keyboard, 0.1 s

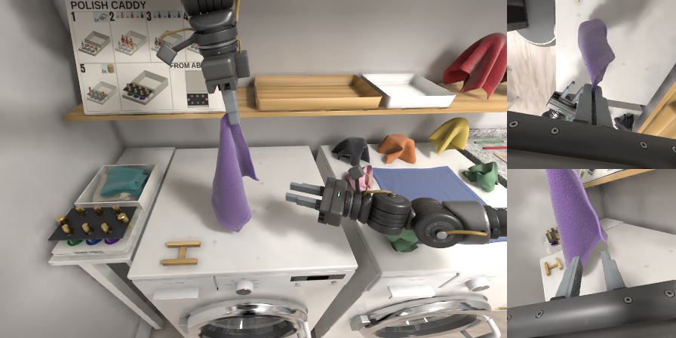R 100 397 365, -91 12 40, 40 0 91, 29. L -39 204 392, 14 99 1, 0 -1 100, 3. Base. Head -3 41. Camera 558, 0 66 75, 100 0 0

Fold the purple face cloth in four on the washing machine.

L> s1 e3 x3
